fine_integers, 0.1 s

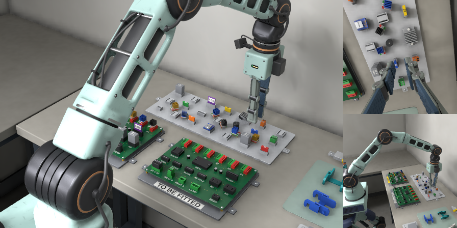R 623 -22 67, -1 0 -100, 100 5 -1, 23. Base. Camera -336 -493 749, 66 51 -55, 63 -78 3
62284,-2237,6713,-21595,-22745,167,2283,0,0,0

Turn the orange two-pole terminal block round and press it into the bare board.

65069,-2757,6313,-21649,-22804,77,2282,13,-21,0
